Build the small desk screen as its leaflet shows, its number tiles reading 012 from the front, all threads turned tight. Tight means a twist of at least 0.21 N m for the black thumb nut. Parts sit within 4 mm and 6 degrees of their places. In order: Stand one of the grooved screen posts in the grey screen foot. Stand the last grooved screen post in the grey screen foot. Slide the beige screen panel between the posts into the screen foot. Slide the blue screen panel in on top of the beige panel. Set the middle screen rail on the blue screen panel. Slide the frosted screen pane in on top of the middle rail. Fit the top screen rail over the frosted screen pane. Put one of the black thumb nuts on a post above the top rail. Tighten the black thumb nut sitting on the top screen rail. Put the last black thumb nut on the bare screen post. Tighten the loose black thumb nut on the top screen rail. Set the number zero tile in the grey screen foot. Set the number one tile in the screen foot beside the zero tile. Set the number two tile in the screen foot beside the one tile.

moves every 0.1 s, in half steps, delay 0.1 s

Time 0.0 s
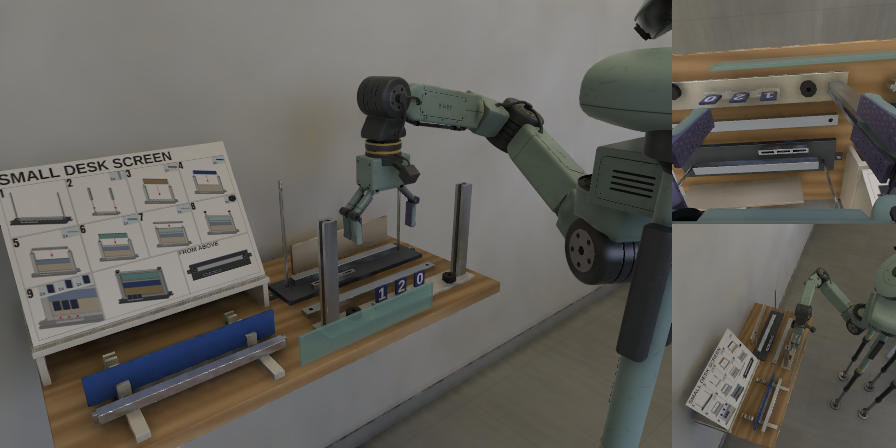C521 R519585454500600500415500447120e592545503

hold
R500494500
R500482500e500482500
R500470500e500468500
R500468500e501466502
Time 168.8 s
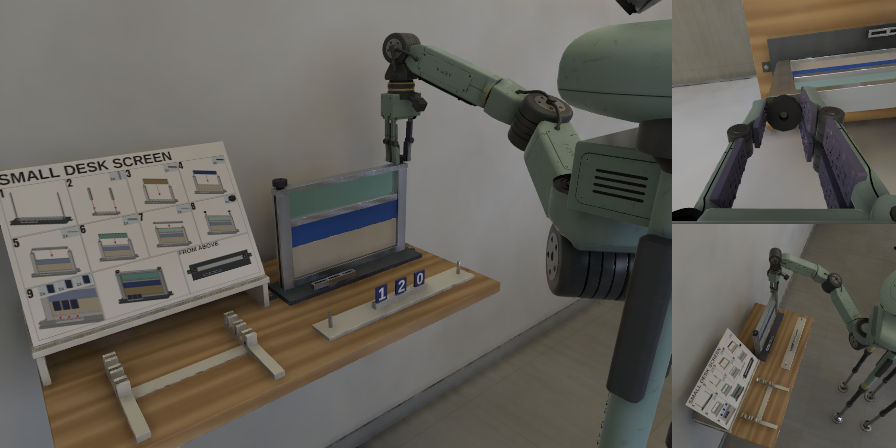C521 R537566538500600499413500451030e597541481

R500500500500528500490
R500500500500572500500
R500500500500602500500
R500500500500612500500
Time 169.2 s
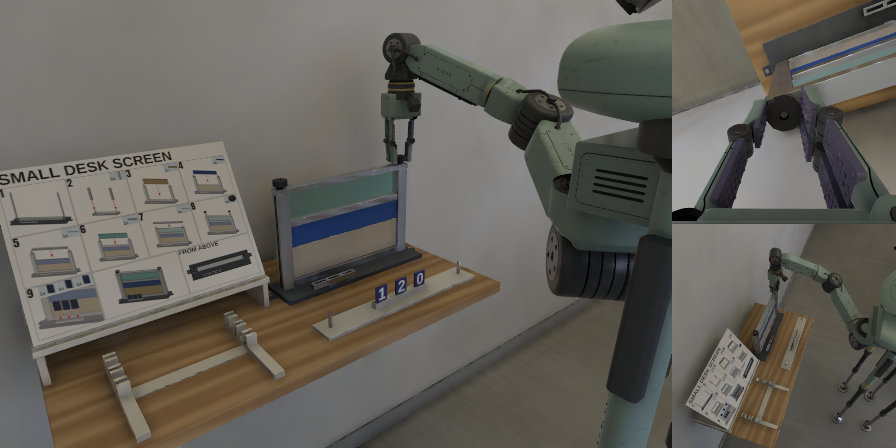C521 R537566538500600499402500481030e597540481

R500500500500614500500
R500500500499612498500
R502500499499614498500
R502500499499614498500
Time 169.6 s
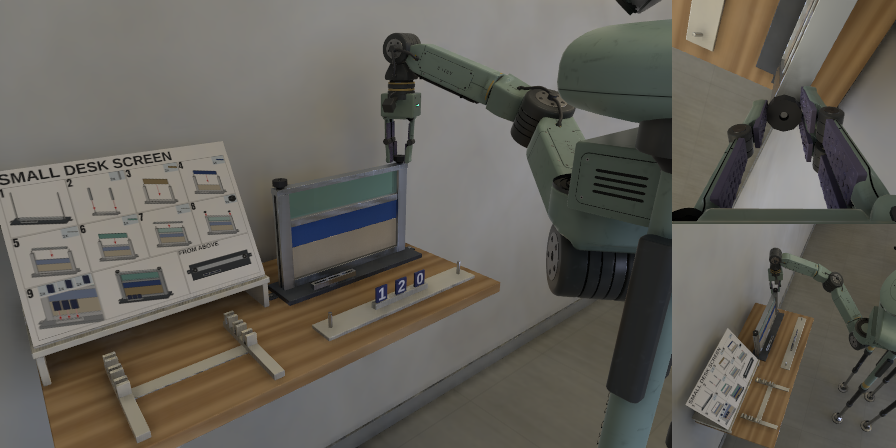C521 R536566538500600500419500558029e597538480

R502500499499612498500
R502500499499614498500
R502500499499614498500
R502500499497612499500
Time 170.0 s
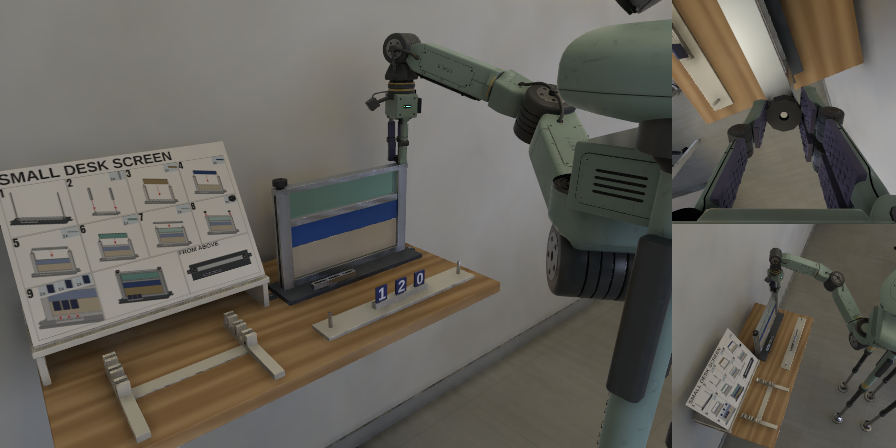C521 R536566538499600500486500599029e598536479

R502500499497612499500
R502500499497612499500
R502500499497614499500
R502500499497616499500
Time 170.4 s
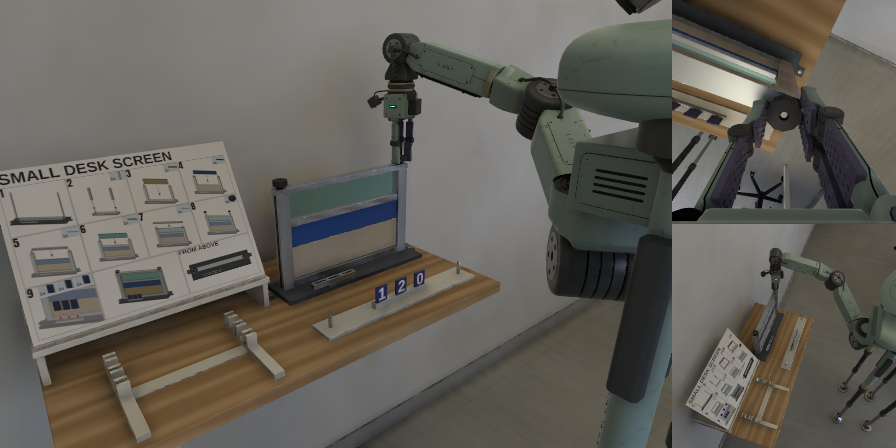C521 R536566538500600500562500579029e598534478

R501500497497612499500
R501500497497612499500
R501500497497612499500
R501500497498612501500
